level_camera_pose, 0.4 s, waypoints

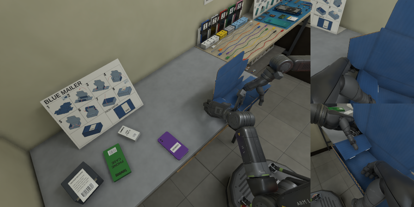R 395 743 567, 0 90 -45, -93 16 32, 70, tips 15 4 124, 21 89 125, 4 89 125, -12 90 121, -27 90 109. L 226 713 558, 33 64 70, 92 -6 -39, 87, tips 18 5 125, 21 -95 126, 4 -98 126, -12 -100 122, -28 -102 104. Base. Camera 1575, -11 76 64, 99 14 0
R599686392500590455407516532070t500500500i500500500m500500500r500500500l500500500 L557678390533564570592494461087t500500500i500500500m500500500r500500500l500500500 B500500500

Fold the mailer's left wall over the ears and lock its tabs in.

R600689391504588452407522531070t500501500r494508501l500502500 L556680388513578561598498482081t498495500i500501500m499500500r499501500
